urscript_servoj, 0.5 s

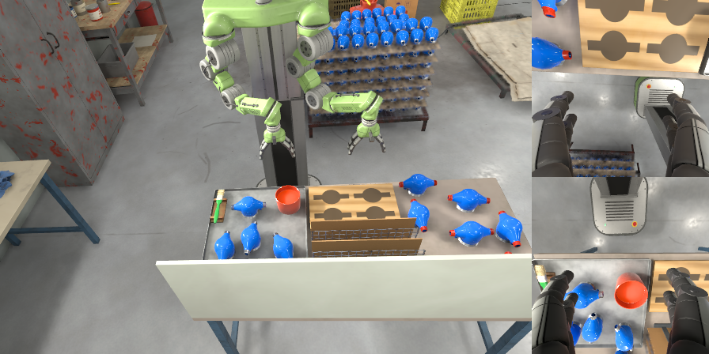R joints -40 -47 86 73 121 147 71, 316 -1 239, 0 0 -100, 0 100 0, 126, tips 18 -74 147, 18 74 147, -18 74 147, -18 -74 147. L joints 42 -38 68 85 66 -155 114, 304 402 219, 0 0 -100, 0 -100 0, 126, tips 18 74 147, 18 -74 147, -18 -74 147, -18 74 147. Torso joints 785. Base. Camera 1537 120 1396, -68 -11 -73, -3 99 -12
servoj([-0.6901, -0.8159, 1.5053, 1.2669, 2.1118, 2.5592, 1.2311]) # right
rq_move(0) # right
set_thumb([0.018, -0.074, 0.147]) # right
set_index([0.018, 0.074, 0.147]) # right
set_middle([-0.018, 0.074, 0.147]) # right
set_ring([-0.018, -0.074, 0.147]) # right
servoj([0.7354, -0.6558, 1.1841, 1.4902, 1.1583, -2.7128, 1.9938]) # left
rq_move(0) # left
set_thumb([0.018, 0.074, 0.147]) # left
set_index([0.018, -0.074, 0.147]) # left
set_middle([-0.018, -0.074, 0.147]) # left
set_ring([-0.018, 0.074, 0.147]) # left
set_torso([0.785])
set_base([0.000, 0.000, 0.0000])

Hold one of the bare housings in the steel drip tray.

servoj([-0.7042, -0.8219, 1.5081, 1.2729, 2.1051, 2.5633, 1.2401]) # right
servoj([0.7493, -0.6588, 1.1825, 1.4962, 1.1632, -2.7144, 1.9833]) # left
set_base([0.076, -0.054, 0.2189])
